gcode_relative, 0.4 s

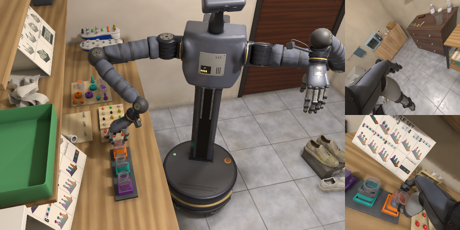R 430 -398 116, 12 -4 -99, 30 -95 7, 30, tips 12 24 123, 24 66 125, 7 72 126, -10 43 55, -22 42 51. L 421 354 471, 0 0 -100, -100 0 0, 96, tips 15 12 123, 21 -106 124, 4 -106 125, -13 -107 122, -28 -104 102. Base. Camera 1352 -9 1184, -73 -10 -68, -15 99 1

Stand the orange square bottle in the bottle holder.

T1 G91 G1 X0.5 Y-0.1 Z-4.1 A0.0 B0.0 C0.0 S16.2
T1 M100 (thumb) -0.9 -18.7 5.4
T1 M100 (index) 1.6 9.0 2.0
T1 M100 (middle) 0.3 11.4 3.6
